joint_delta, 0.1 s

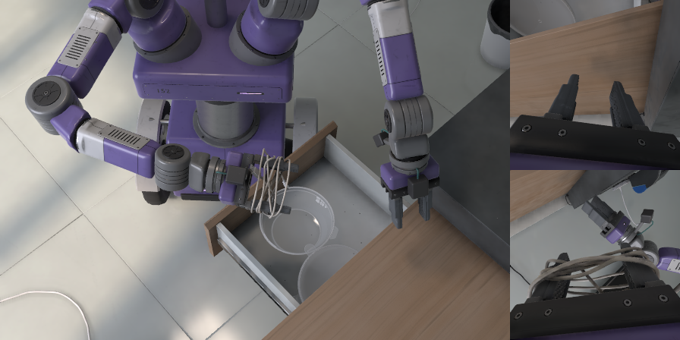R joints 28 85 76 96 -28 15 -48, 508 189 278, 14 99 -4, -94 15 30, 70. L joints 14 22 -9 92 -22 35 8, 529 423 224, 40 15 -91, -34 94 1, 45. Torso joints 42. Camera 1111 191 1410, -49 -5 -87, -6 100 -3

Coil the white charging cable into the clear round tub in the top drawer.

R453405418493517491568503 L499501500500499500501500
